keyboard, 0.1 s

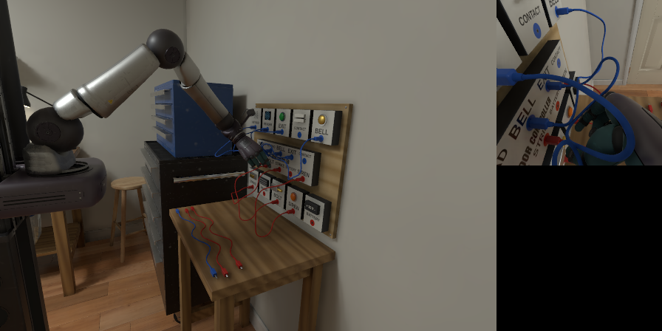R 80 207 940, 60 74 31, 34 12 -93, 13, tips 15 27 125, 15 66 126, 7 44 70, -10 40 65, -21 39 59. Base. Camera 456, 1 23 97, 100 -4 0

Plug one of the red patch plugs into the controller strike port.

> a18 r9 s12 e3 z2 index 0 -1 0
